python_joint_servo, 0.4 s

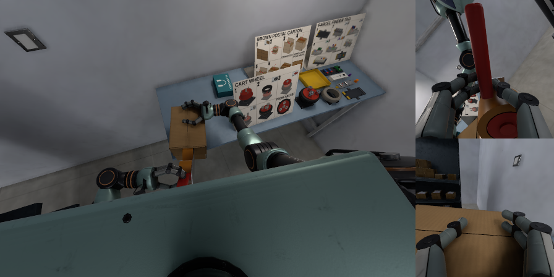R joints 25 -3 50 84 -79 -23, 560 19 202, 14 98 -12, 98 -12 15, 60, tips 0 -40 146, 12 38 147, -12 38 147. L joints -29 16 120 101 -92 -53, 221 58 299, -17 -98 -4, -60 14 -79, 17, tips 0 19 145, 12 -17 146, -12 -13 145. Torso joints 894. Base. Camera 113 -12 814, 42 -8 -90, -19 -98 0
right.servo_j([0.429, -0.049, 0.866, 1.458, -1.370, -0.409])
right.gripper.move(0.060)
right.move_thumb(0.000, -0.040, 0.146)
right.move_index(0.012, 0.038, 0.147)
right.move_middle(-0.012, 0.038, 0.147)
left.servo_j([-0.513, 0.275, 2.097, 1.766, -1.602, -0.917])
left.gripper.move(0.017)
left.move_thumb(0.000, 0.019, 0.145)
left.move_index(0.012, -0.017, 0.146)
left.move_middle(-0.012, -0.013, 0.145)
torso.move(0.894)
base.move(0.000, 0.000, 0.000)

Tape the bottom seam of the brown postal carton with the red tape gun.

right.servo_j([0.423, -0.049, 0.862, 1.453, -1.369, -0.424])
right.gripper.move(0.068)
right.move_thumb(0.000, -0.048, 0.146)
right.move_middle(-0.012, 0.037, 0.147)
left.servo_j([-0.439, 0.273, 2.122, 1.790, -1.607, -0.657])
left.gripper.move(0.002)
left.move_thumb(0.000, -0.004, 0.134)
left.move_index(0.012, 0.001, 0.138)
left.move_middle(-0.012, -0.005, 0.141)
